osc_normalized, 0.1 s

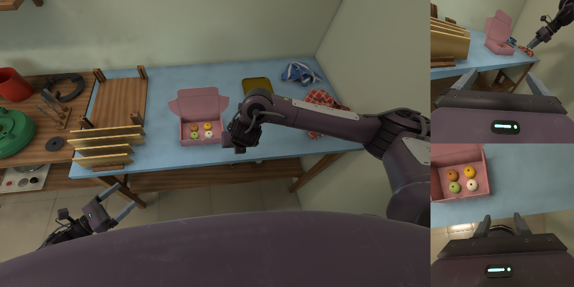R 454 -118 114, 35 -3 -94, -6 -100 1, 52. L 326 286 60, 66 -75 -9, -69 -65 32, 110. Base. Camera 120 -5 719, 49 -6 -87, -11 -99 0

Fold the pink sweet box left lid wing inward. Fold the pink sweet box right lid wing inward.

[0.054, -0.008, 0.005, -0.012, -0.028, 0.121, 0.06, 0.058, -0.038, 0.060, -0.070, 0.148, 0.052, -0.27, 0.000, 0.000, 0.000]
